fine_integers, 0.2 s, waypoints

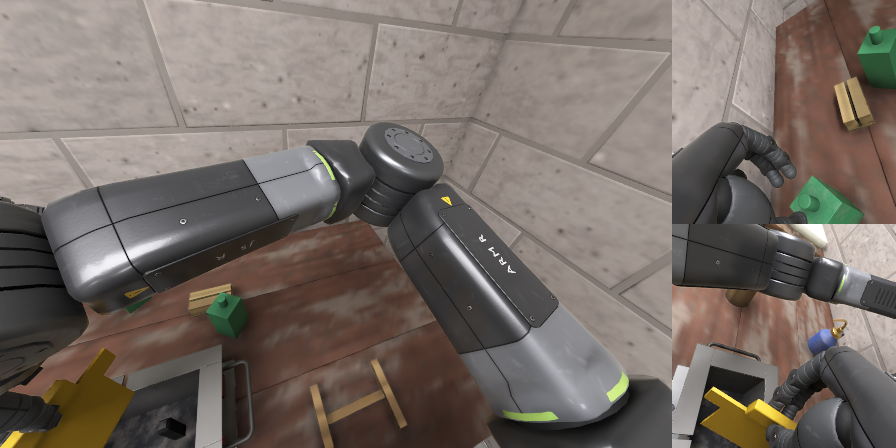R 318 200 229, 0 -1 -100, 38 92 0, 6, tips 15 35 124, 24 56 125, 7 56 125, -10 43 56, -22 41 51. L 614 276 148, 0 0 -100, -34 94 0, 30, tips 15 -24 125, 24 -69 125, 6 -70 126, -10 -40 66, -21 -39 60. Base. Camera 184 -31 527, 69 -32 -65, -36 -93 8
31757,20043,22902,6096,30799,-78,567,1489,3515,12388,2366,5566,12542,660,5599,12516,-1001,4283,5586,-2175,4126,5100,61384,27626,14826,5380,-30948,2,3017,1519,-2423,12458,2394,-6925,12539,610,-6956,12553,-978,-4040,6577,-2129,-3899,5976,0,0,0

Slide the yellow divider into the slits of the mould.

31646,20133,22139,6228,30766,38,0,1678,5287,11745,2183,4681,12212,543,4821,12159,-1013,4312,5565,-2105,4046,5152,61371,27621,14848,5380,-30951,1,3035,1547,-2398,12501,2400,-6944,12543,607,-6976,12560,-980,-4043,6576,-2153,-3942,5928,-1,0,0
